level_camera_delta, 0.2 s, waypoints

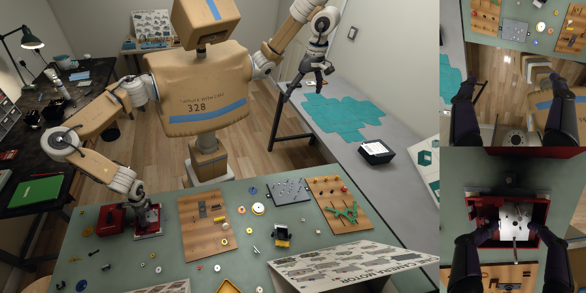R -321 857 421, -2 100 3, -19 -4 98, 49, tips 0 -31 146, 0 34 147. L 297 410 667, 0 100 0, -92 0 -40, 126, tips 0 75 146, 0 -74 147. Base. Camera 888, -1 71 70, 100 1 0

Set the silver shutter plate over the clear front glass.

R500501500500500500506t500496500i500504500 L500500500 B500500500
